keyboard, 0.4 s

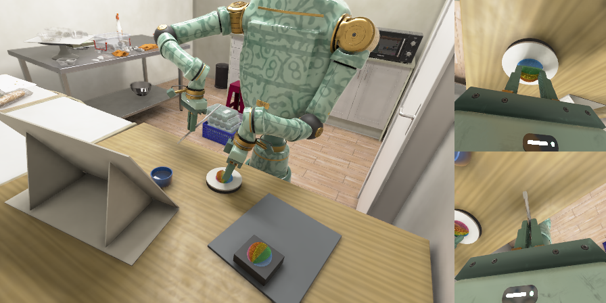R -103 456 866, -8 99 -6, -58 0 82, 6. L 39 511 671, -30 95 6, -22 -1 -98, 35. Base. Camera 554, 4 54 84, 100 -7 0

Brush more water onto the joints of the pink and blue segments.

R> x6 L> d2 f3 s1 x1
